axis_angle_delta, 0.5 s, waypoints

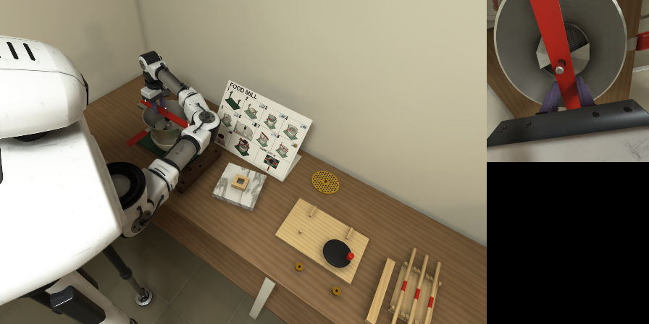R 495 548 971, 0 0 -100, -91 -42 0, 31. Base. Camera 267 -420 1786, 38 52 -77, 86 -51 8

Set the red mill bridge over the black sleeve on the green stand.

position: 0.0 0.0 -0.1; gripper: 5.0
base: 0.0 0.0 0.0
